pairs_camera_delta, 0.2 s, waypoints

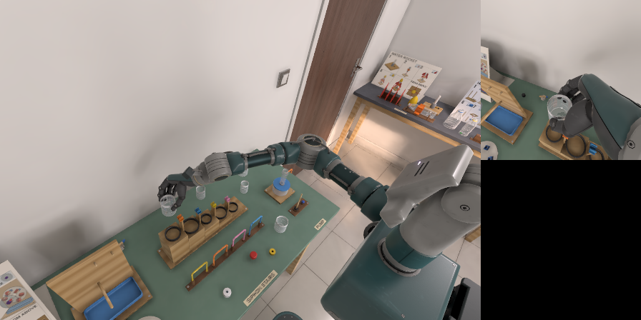R -238 141 831, -43 87 23, -77 -49 42, 41, tips 15 20 124, 21 75 125, 4 76 125, -12 70 122, -27 72 109. Base. Camera 1005, 8 -72 -69

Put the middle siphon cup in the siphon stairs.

position x=-7 y=+40 z=+9 rotation rx=-0.1 ry=+0.2 rz=+0.3 grip=-15 thumb thumb_x=+0 thumb_y=+10 thumb_z=-2 index index_x=+0 index_y=-6 index_z=-1 middle middle_x=+0 middle_y=-5 middle_z=-1 ring ring_x=+0 ring_y=+0 ring_z=+0 little little_x=+0 little_y=+1 little_z=+0 | base forward=+0 left=+0 turn_left=+0.0
